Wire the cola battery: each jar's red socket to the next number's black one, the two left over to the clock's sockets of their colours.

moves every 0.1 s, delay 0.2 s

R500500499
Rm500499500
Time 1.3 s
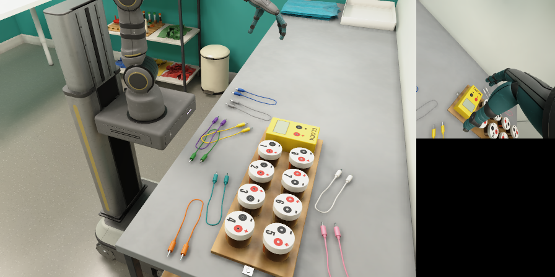C538 R545593499500600500592500462080t513490603i518589604m503590605e443564504

Ri498500500m500484499
Ri496500500m500463488
Ri496500500m501453468
Ri497500500m502465463
hold
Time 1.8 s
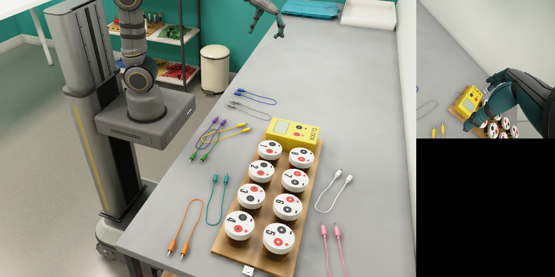C538 R545593499500600500593500462073t513490603i515589604m503562599e443564504

Rm501496488
Rm500498494
Rm500500496
R502502497t500506501i500495501m500500497
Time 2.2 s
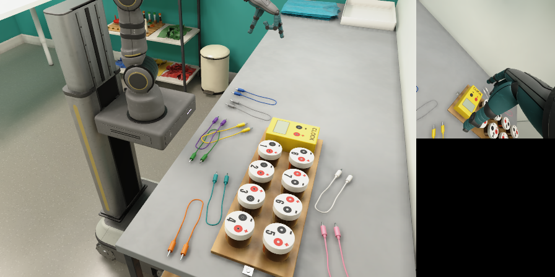C538 R545593499500600500593500462060t513490603i513589604m505537566e443564504

R504505493501501500500t500511501i500489501
R509512485502502499500t500512501i500487501
R514520476504503499500t500512500i500487500
R519529466505503498500t500512500i500487500
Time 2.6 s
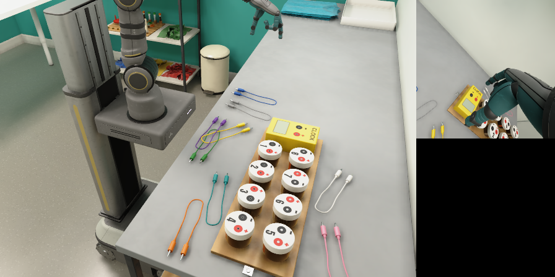C538 R545594498500600500592500462048t513497604i513580605m505537563e443564504

R524537458507504497500t500512500i500488500
R527542452508505496500t500512500i500488500
R529545449508506496500t500510500i500495500
R530546448508506496500t500508500i500495500
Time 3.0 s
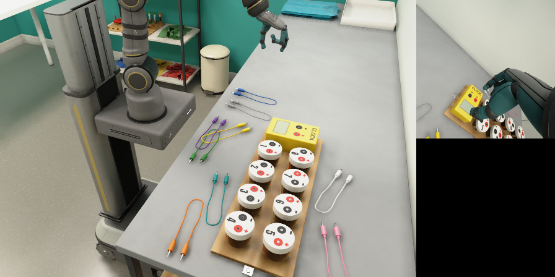C538 R551603489502600506591500459026t513511605i513565605m505537562e447564503

R530546447507506496500t500502499i500495499
R530546447507506496500t501515496i502480495m500500498
R529545447507506495500t500501500i500499500m500501500
R529545447508507495500t501514497i501489497m500500499
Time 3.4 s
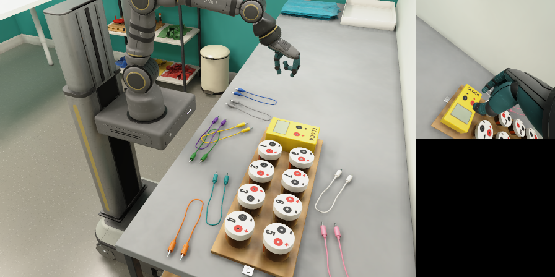C538 R560616473507599514588501453014t513520604i513557605m505536562e456566501

R530543446508507494500t499495501i498508502m500500501
R531542445509507494500t499495501
R531541444509507494500i499508502
R531541444509507494500
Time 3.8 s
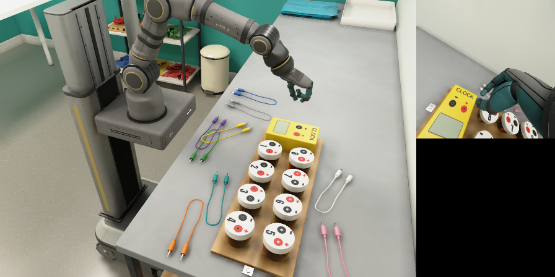C538 R569630457513597521585500447004t513527603i513551604m505537562e468570494

R531540444509507493500
R531540446508507493500i500501500
R529541449508507493500
R526542455506506495500
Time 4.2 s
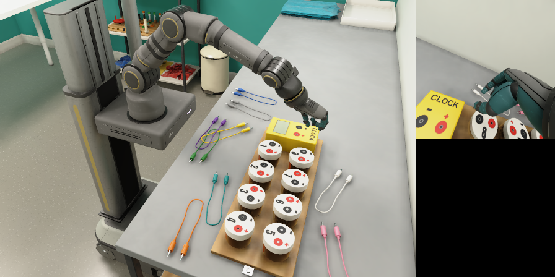C538 R578642441520594529581501441012t512521604i513556605m505537562e480580483

R522544461505505496500
R519544468503503497500
R515544474502502497500
R512541479
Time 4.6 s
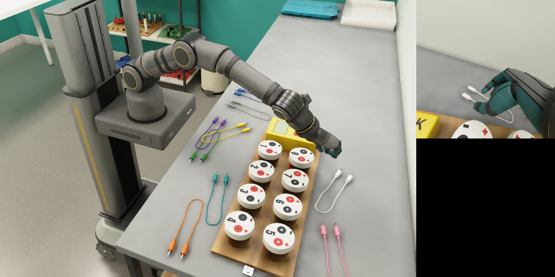C538 R586655427527590534577501437013t512521604i513557605m505537562e488595471

R510536484
R507527489
hold
hold
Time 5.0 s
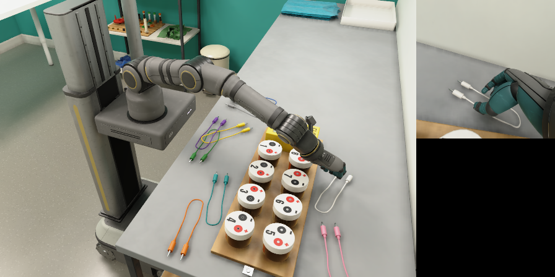C538 R590667420529589535577500436013t512521604i513557605m505537562e493610466

hold
hold
hold
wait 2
R500499499
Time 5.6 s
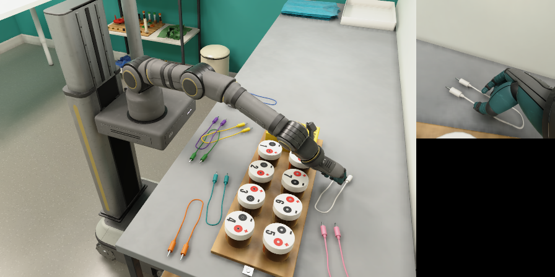C538 R590670419529589534577500436013t512521604i513557605m505537562e494615465

hold
R500499499
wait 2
R500500501501500500500
R504501506
R508504512
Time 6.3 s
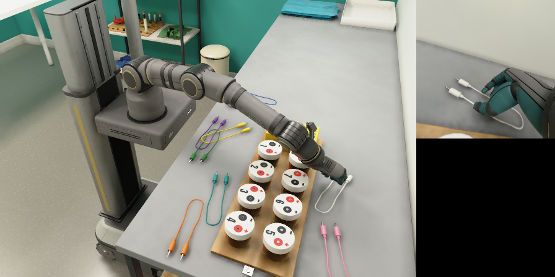C538 R591670419529589534577500436013t512521604i513557605m505537562e494616465

R515508521
R520512526
R519516526
R515518520
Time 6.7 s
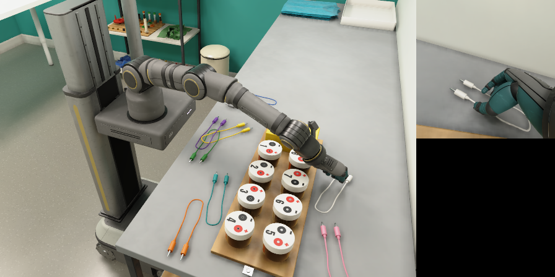C538 R593671423529589535577500436013t512521604i513557605m505537562e495617466

R510518513
R507517508
R504512505
hold
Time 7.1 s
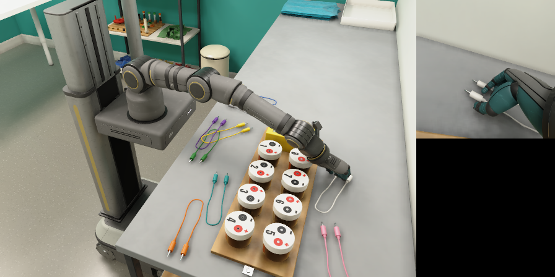C538 R598677429529589535577500436013t512521604i513557605m505537562e498621469

R501509502
Rt499500500
Rt499506499i500494499m500500499
Rt500511497i502489497m500500497
Rt500514496i502486496
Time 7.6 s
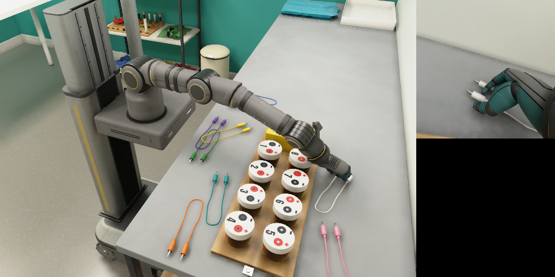C538 R599677429530589535576499436012t514522604i513556605m505537562e498623469

R500505501m500500497
R500501501t498506499i500495499m500500497
hold
Rt499507499m500500497
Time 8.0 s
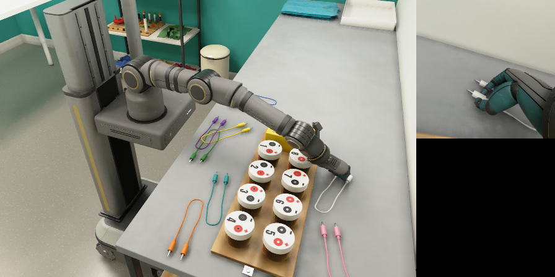C538 R599677429530589535577500436002t515528602i514549603m505537559e498623469

Ri501494498
R500501500
Rt499507498i501492498m500500498
R500499500
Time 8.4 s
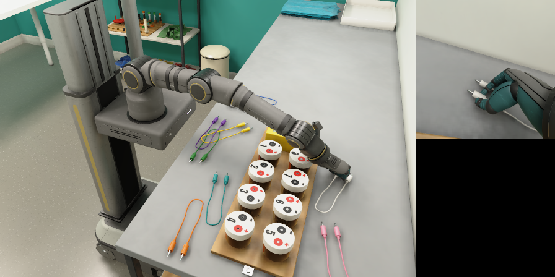C538 R599677430529589535577500436001t515529603i514549604m505537556e498622469

R499491500
R498483500t500509498i501491497m500501498
R498481500t500507499i501493498
Rt500503499i500497499
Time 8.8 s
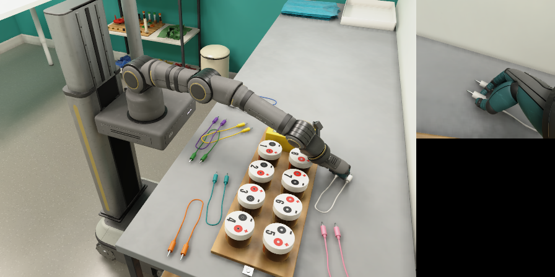C538 R599677430529589535577500436002t514529603i513549604m505537554e498622469

Rt500502499i500498499m500500501
hold
Rt500504499i500497499m500499502
R500499500
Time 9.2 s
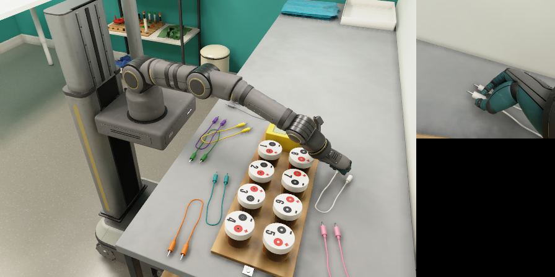C538 R598672430529589535577500436003t514528604i513550604m506538553e498618469

hold
R500495500e500496501
R500488500e500489501
R500478500e500480501
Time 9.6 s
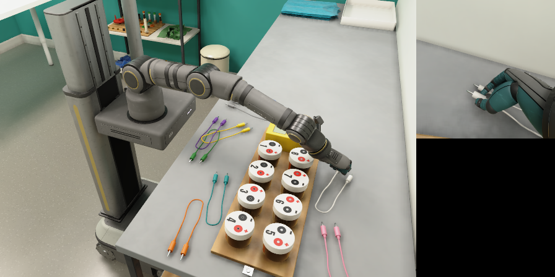C538 R598672430529589535577500436002t514528604i513550604m506537554e498618470

R500470500e500472501
R500465500e500468500
R499464500e500466500
R499467499e500468500
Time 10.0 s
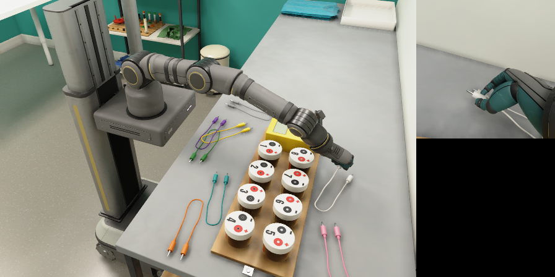C538 R599666430529589535577500436002t514528604i513550604m506537554e498614470

R499469499e500469500
R500469500e500469500
R500468500t501503499m500500501e500469500
R500471500e500470500
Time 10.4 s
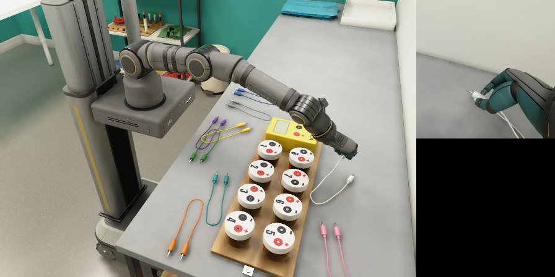C538 R598656430529589535577500436002t514528604i513550604m506537554e498604470

R500478499e500476500
R500488500e500485500
hold
hold
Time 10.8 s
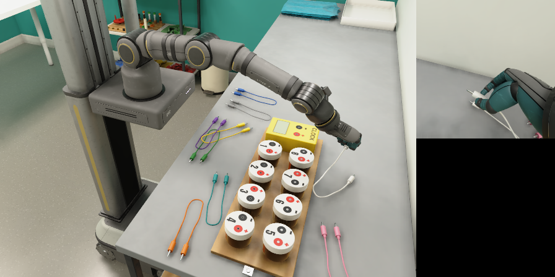C538 R598647430529589535577500436002t514528604i513550604m506537555e498595470

hold
R496480500
R493461501
R489441502
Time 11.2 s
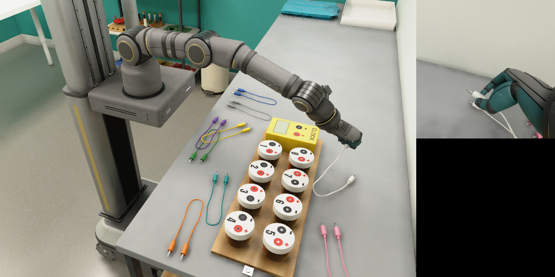C538 R599647430529589535577500436002t514528604i513550604m506537555e498593470

R487430502
R486425502
R485423503
R481424503500499500500
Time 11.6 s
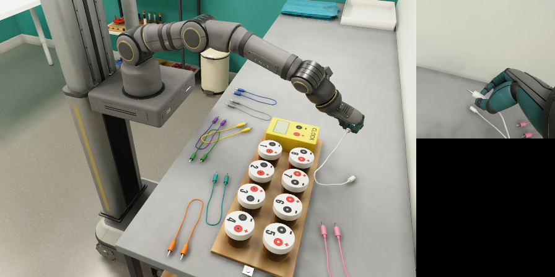C538 R596631430529589535577500436002t514528604i513550604m506537555e495582471

R477426504
R470429505500498500500
R463433506500498501500
R456436507500497501500
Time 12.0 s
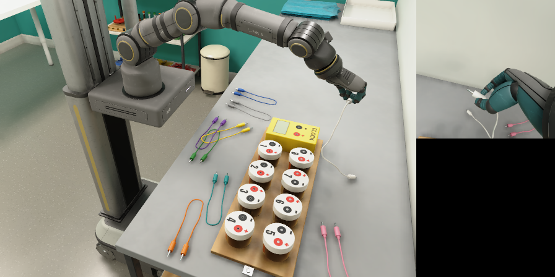C538 R590608431529589535577500436002t514528604i513550604m506537555e491571474

R451439508500497501500
R448441508500496500500t501504499i501495499
R447443509500496500500t501505499i501494499m500501499
R445448508500496500500t500507499i501493498m500501498
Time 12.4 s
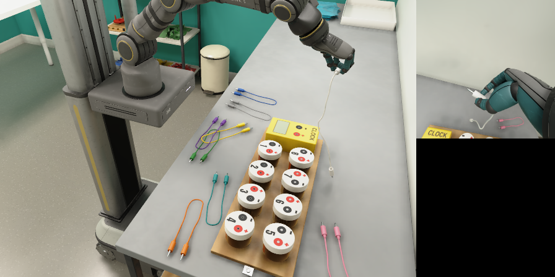C538 R577588434528589535579500438002t514528604i513550604m506537555e481558478

R444455507t500508498i501492497
R440467505500497501500t500509497i501491497
R437479504500497501500t501510497i502491497m500500499
R434491502500496501500i502490497
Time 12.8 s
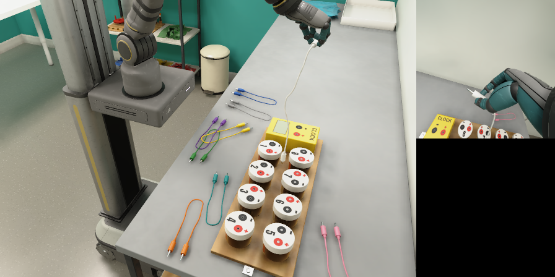C538 R561573437527589536581499441002t514529604i513549605m506538554e469548483

R431501500
R430506500501497500500i501489496
R430509499501497500500
R430509500501496500500
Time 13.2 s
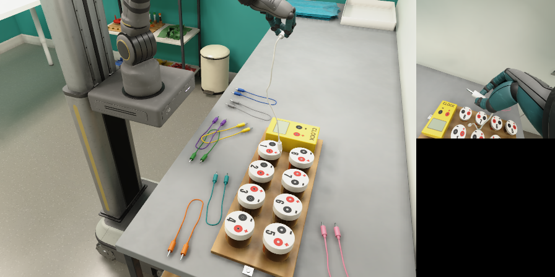C538 R541570438526589537583499444002t515529604i514549605m506538553e456541490

R432511499500496501500
R438516500
R447522501500497501500
R462533502
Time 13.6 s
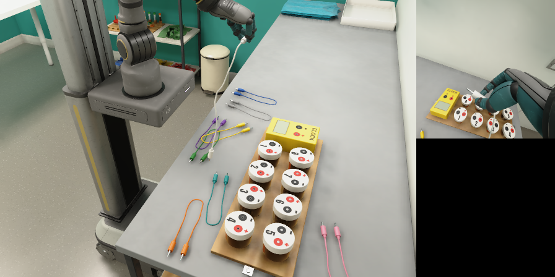C538 R519573438525589538584499446002t515529604i513549605m506538553e446539499

R477543504500497501500
R490552505t500509497i501492497
R499558506500498501500t500505499i501495499
R505562509500498500500t500504499i501497499m500500501
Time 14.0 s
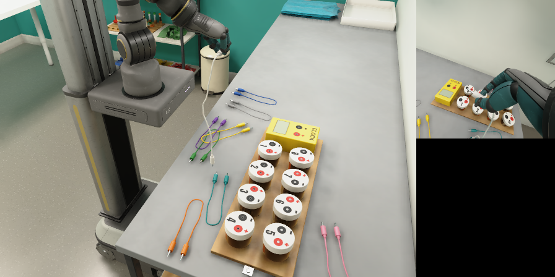C538 R508583440524589539586499449002t515529604i513549605m506538553e441539504

R509563512500498500500m500500502
R513564516500497500500
R516563521500497500500t500505498i500494498
R518563525500497501500t500504499i500495499
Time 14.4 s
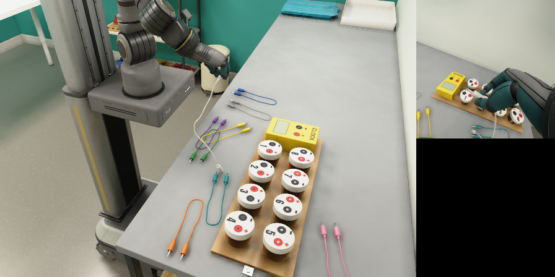C538 R509601442523589539587499451002t515528604i514550605m506538554e441539503

R520563528500497501500
R521563529500497501500t500506498i501494498
R522563529500497500500t500508498i501492497m500500499
R522563530500497500500t500509497i501492497
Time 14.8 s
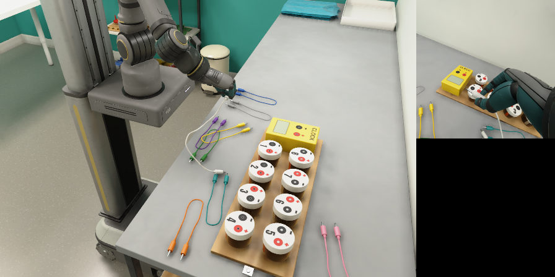C538 R514620450521589540589500454002t515528604i513550605m506538555e445539499

R522563530500497500500t500510497i501491497
R522563530500497500500t501511496i502490496m500500499
R522563530500497500500
R521562529500497500500i502489496
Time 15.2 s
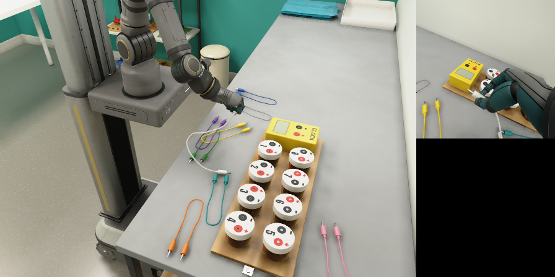C538 R521640459520589541590500457002t514529604i513549605m506538554e454541491

R520561528499497500500t500511497
R518557525499497500500
R515552521
R511543514500498500500
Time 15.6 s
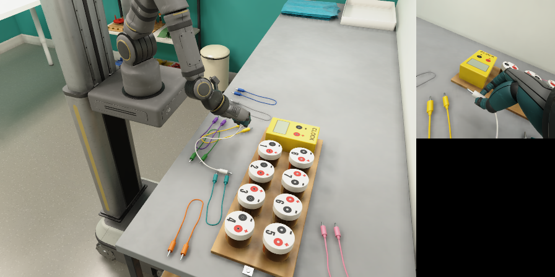C538 R528659468518589542592500460001t515529604i514549605m506538553e467547482

R507535509
R503527504t500509497i501491497
R501520502t500505498i501494498
R500512500t500504499i501495499m500500501
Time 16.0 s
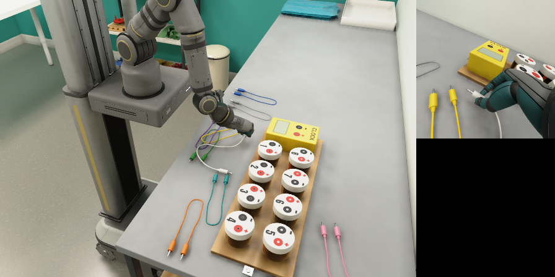C538 R531672472517589542592500462001t514529604i514549605m506538553e479557476

hold
R500502499m500500502
hold
hold
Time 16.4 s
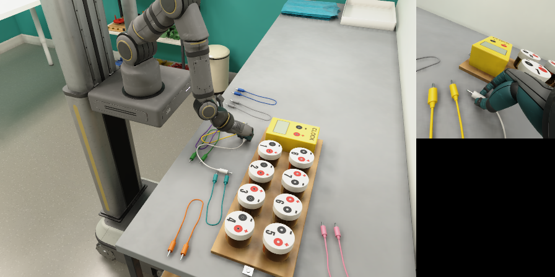C538 R532676473517589542593500462002t514528604i514549605m506538554e482560475

hold
Rt500502499i500498499
Rt500501500i500501500
Rt500499500
Rt500498500i500501500
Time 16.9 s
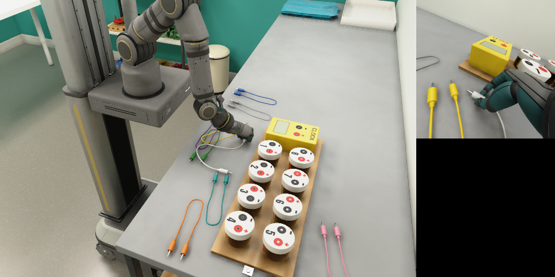C538 R532676472517589542593500462003t514528604i513550605m506538555e482561474

Rt500497500i500502500
Rt500497500i500503500
Rt499495500i499506500m500499502
Rm500499504
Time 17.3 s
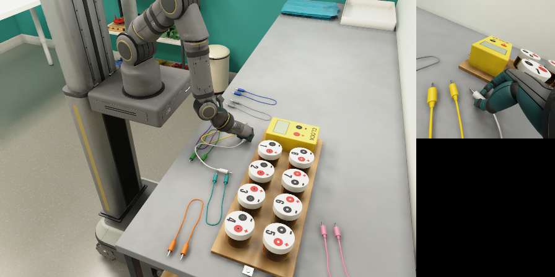C538 R532676472517589542592500462006t514526605i514552605m506538555e482561474

Rm500500503
Rt499499500m499501503
R500497500m500500502
R500492499m500500502
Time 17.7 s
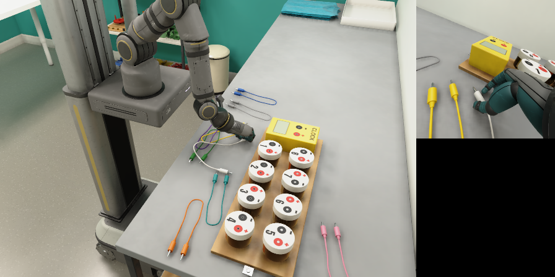C538 R532676472517589542592500462013t513522605i513557605m506537558e482561474

R498485494m500500502
R494480484
R490478473
R487480465m500500501
